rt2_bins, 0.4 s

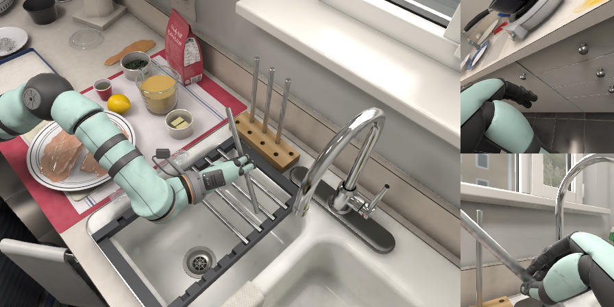R 85 -876 142, 77 -41 -49, -16 -86 48, 7, tips 12 30 105, 18 49 105, 4 50 105. L 396 360 41, 0 0 -100, -100 0 0, 81, tips 13 10 103, 18 -89 104, 3 -89 105. Base. Camera -392 -875 775, 61 3 -79, 6 -100 1

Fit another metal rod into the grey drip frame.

0 100 162 106 120 207 172 255 128 128 128 128 128 128 128 128 128 128 128 128 128 128 128 0 128 128 128 128 128 128 128 128 128 128 128 128
